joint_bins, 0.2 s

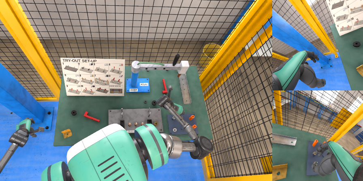R joints -48 54 33 125 27 -114 144, 190 -541 112, 9 -17 -98, -71 -71 6, 34, tips 15 22 124, 24 72 126, 6 72 125, -10 40 66, -21 39 60. L joints 17 93 -34 128 51 -47 53, 413 328 171, 1 -1 -100, -100 0 -1, 68, tips 15 -6 124, 24 -88 125, 6 -89 125, -10 -40 66, -22 -39 60. Torso joints 380. Base. Camera -73 -10 1336, 37 -25 -89, -42 -90 8

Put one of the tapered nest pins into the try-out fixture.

125 135 131 120 148 128 132 92 128 128 128 128 128 128 128 128 128 128 128 128 128 128 128 128 127 128 128 127 127 128 182 128 128 128 128 128 128 128 128 128 128 128 128 128 128 128 129 128 128 128
